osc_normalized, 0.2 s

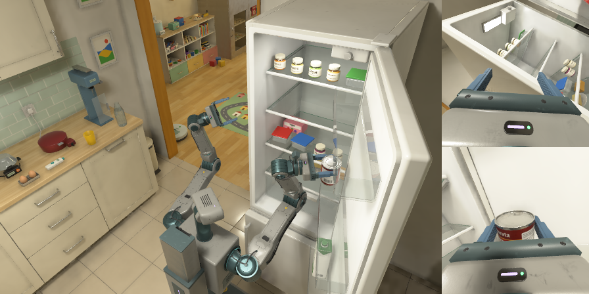R 384 -445 1404, 53 -84 10, -83 -54 -17, 74. L 483 123 1439, 53 -77 35, -11 -48 -87, 100. Camera -630 -731 2264, 61 52 -60, 60 -79 -7

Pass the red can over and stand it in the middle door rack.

[-0.061, -0.115, -0.054, -0.012, 0.144, -0.135, -0.18, 0.000, 0.000, 0.000, 0.000, 0.000, 0.000, -0.82]
